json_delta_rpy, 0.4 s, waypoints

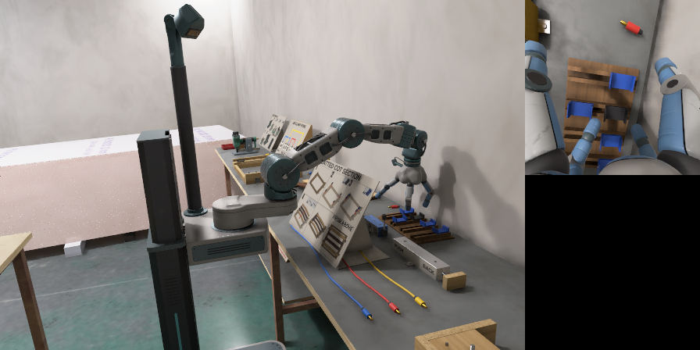R 759 43 81, 6 16 -99, 79 -61 -5, 158, tips 0 -119 142, 93 0 158, 0 58 157, -41 0 158. Base. Camera -90 -1209 597, 20 95 -25, 97 -23 -7

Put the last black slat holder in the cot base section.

{"arm": {"position": {"x": 3.8, "y": 1.8, "z": -40.0}, "rotation": {"roll": 0.0, "pitch": 0.0, "yaw": 0.5}, "thumb": {"thumb_x": 0.0, "thumb_y": 0.0, "thumb_z": 0.3}, "index": {"index_x": -0.1, "index_y": 0.0, "index_z": 0.1}, "middle": {"middle_x": 0.0, "middle_y": 0.0, "middle_z": -0.1}, "ring": {"ring_x": -0.7, "ring_y": 0.0, "ring_z": 0.1}}, "base": {"forward": 0.2, "left": 0.0, "turn_left": 0.0}}
